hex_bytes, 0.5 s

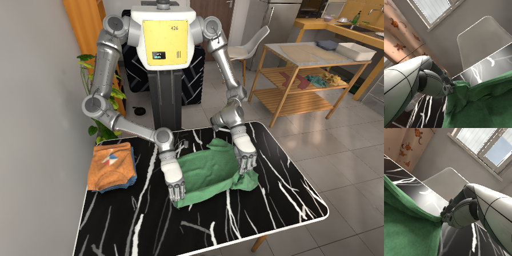R -21 669 341, 10 94 -32, 29 -33 -90, 0, tips 18 46 134, 27 55 136, 4 52 134, -11 51 131. L 231 614 429, 11 94 -32, -29 34 89, 0, tips 18 -48 134, 27 -58 137, 7 -47 133, -11 -51 131. Base. Camera 1461, 3 67 74, 100 -4 0

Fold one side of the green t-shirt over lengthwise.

80673580F6F38017EBFEC8008008008008008008008008008008008007F2A148159687FD7FCFFF800800800800800800800800800800800800800800800
